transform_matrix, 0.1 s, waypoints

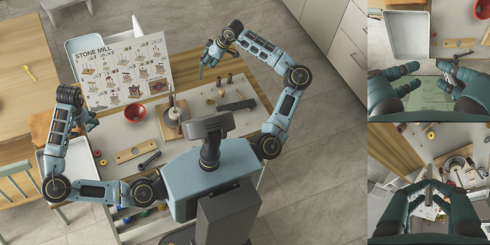R 545 -216 291, 25 34 -91, -84 55 -2, 0, tips 18 -4 131, 19 9 131, -19 15 131, -19 -14 131. L 401 360 300, 0 0 -100, 0 -100 0, 28, tips 19 23 110, 19 -22 109, -19 -22 109, -19 22 109. Base. Camera -530 339 1649, 51 -21 -83, -38 -92 1
right matrix: -0.490 -0.836 0.247 0.545 -0.763 0.548 0.342 -0.216 -0.421 -0.021 -0.907 0.291; gripper: 0.000; thumb: 0.018 -0.004 0.131; index: 0.019 0.009 0.131; middle: -0.019 0.015 0.131; ring: -0.019 -0.014 0.131
left matrix: 1.000 0.005 0.002 0.401 0.005 -1.000 -0.002 0.360 0.002 0.002 -1.000 0.300; gripper: 0.028; thumb: 0.019 0.023 0.110; index: 0.019 -0.022 0.109; middle: -0.019 -0.022 0.109; ring: -0.019 0.022 0.109
base: 0.000 0.000 0.000

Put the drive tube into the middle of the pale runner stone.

right matrix: -0.245 -0.958 0.146 0.505 -0.870 0.284 0.403 -0.120 -0.428 -0.029 -0.903 0.332; thumb: 0.018 -0.001 0.129; index: 0.019 0.005 0.129; middle: -0.019 0.010 0.129; ring: -0.019 -0.009 0.130
left matrix: 1.000 0.005 0.002 0.401 0.005 -1.000 -0.003 0.360 0.002 0.003 -1.000 0.300; gripper: 0.029; middle: -0.019 -0.021 0.109
